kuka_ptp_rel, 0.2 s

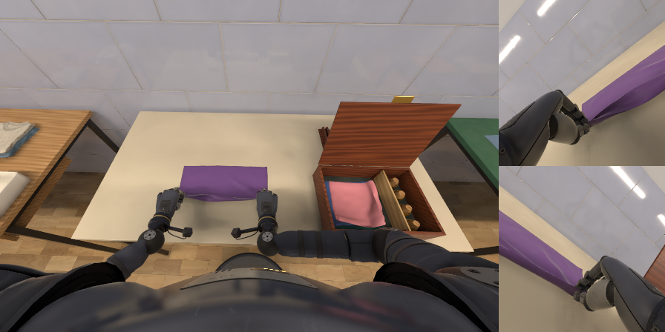R joints 23 27 -92 103 -47 -83 102, 402 -47 30, 53 -1 -85, 85 -1 53, 0, tips 14 37 125, 20 51 126, 4 52 126, -13 47 122, -28 49 110. L joints -25 43 -25 109 -64 -30 101, 408 278 30, 53 -1 -85, -85 2 -53, 0, tips 15 -39 124, 18 -53 126, 4 -49 125, -13 -47 122, -27 -49 110. Torso joints 811. Base. Head 0 57. Camera 120 0 709, 54 0 -84, 0 -100 0

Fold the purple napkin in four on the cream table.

R: PTP_REL {A1 -0.32, A2 -0.06, A3 0.28, A4 0.01, A5 -0.51, A6 -0.04, A7 -0.17}
L: PTP_REL {A1 -0.04, A2 0.11, A3 0.01, A4 0.18, A5 0.21, A6 -0.09, A7 -0.15}
L: GRIP(0.2)
SET_torso({t1 -0.8})
